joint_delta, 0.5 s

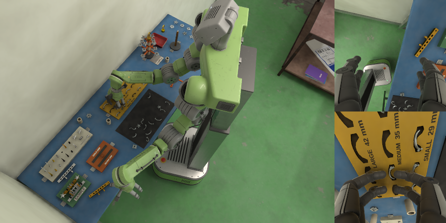R joints -23 9 25 66 150 112 14, 524 27 11, 9 17 -98, -89 46 0, 14, tips 19 -15 131, 18 15 131, -18 15 131, -18 -15 131. L joints 57 -22 79 54 123 144 -124, 297 533 129, 0 0 -100, 98 -18 0, 126, tips 18 74 147, 18 -74 147, -18 -74 147, -18 74 147. Torso joints 739. Base. Camera 150 791 1505, 2 -47 -88, -97 -21 9

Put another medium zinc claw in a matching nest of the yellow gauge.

R455430556568456578469501t500501500i500501500m500500500r500500500 L501500500500500500499500 B500500500
